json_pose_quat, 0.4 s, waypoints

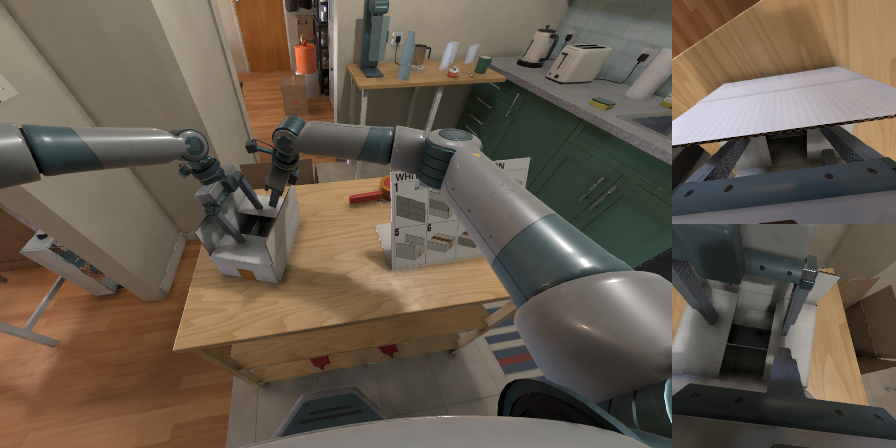R 699 108 135, 17 34 -92, 95 -29 7, 0. L 646 182 114, -9 -30 -95, 96 -29 0, 128. Base. Head -8 48. Camera 135 -9 642, 66 -9 -75, -14 -99 0
{"right": {"position": [0.699, 0.108, 0.135], "rotation": [0.086, -0.785, -0.588, -0.176], "gripper": 0.000}, "left": {"position": [0.646, 0.182, 0.114], "rotation": [0.094, 0.792, 0.590, -0.128], "gripper": 0.128}, "base": [0.000, 0.000, 0.000], "head": [-0.141, 0.839]}

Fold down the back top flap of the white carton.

{"right": {"position": [0.674, 0.079, 0.226], "rotation": [0.086, -0.784, -0.589, -0.174]}, "left": {"position": [0.646, 0.182, 0.110], "rotation": [0.093, 0.792, 0.590, -0.126]}, "head": [-0.138, 0.838]}
